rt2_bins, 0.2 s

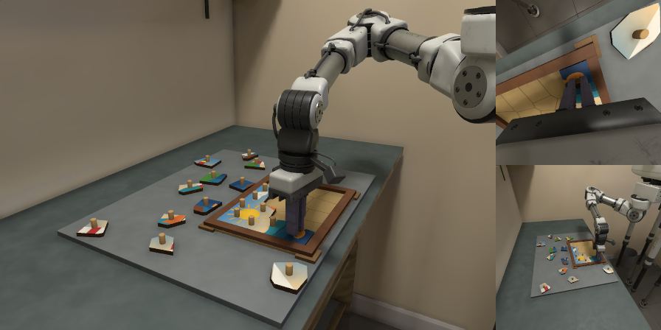R 520 94 43, 0 0 -100, 16 99 0, 10. Base. Camera 294 650 390, 48 -81 -35, -86 -50 -1

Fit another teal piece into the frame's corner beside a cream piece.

0 128 128 128 128 128 128 190 128 128 128
